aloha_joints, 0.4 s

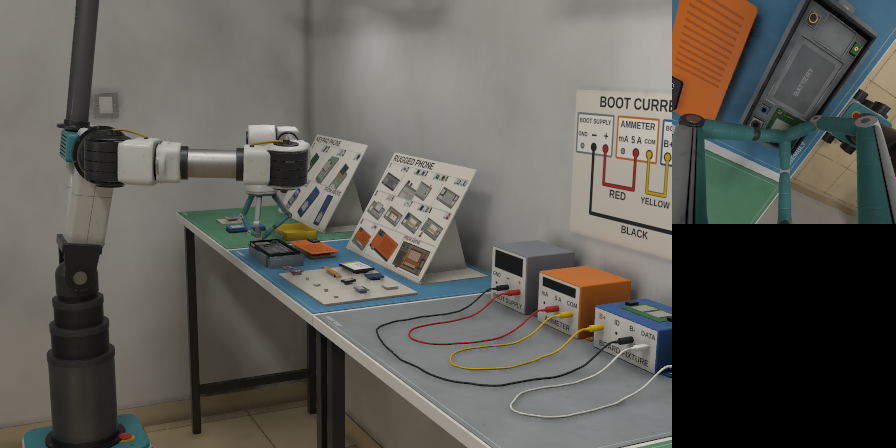R joints 95 24 -85 99 -93 94 75, 495 20 24, 1 0 -100, -100 2 -1, 0, tips 0 -2 165, 5 3 165, -4 4 165. Torso joints 242. Base. Camera -232 -2102 518, 40 90 -19, 91 -41 0
[1.658, 0.418, -1.478, 1.720, -1.618, 1.647, 1.317, 0.00, 0.000, -0.002, 0.165, 0.005, 0.003, 0.165, -0.004, 0.004, 0.165, 0.242, 0.000, 0.000, 0.000]

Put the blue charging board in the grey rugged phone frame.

[1.680, 0.417, -1.463, 1.719, -1.596, 1.669, 1.317, 0.17, 0.000, 0.019, 0.150, -0.020, -0.012, 0.147, 0.020, -0.011, 0.147, 0.243, 0.000, 0.000, 0.000]
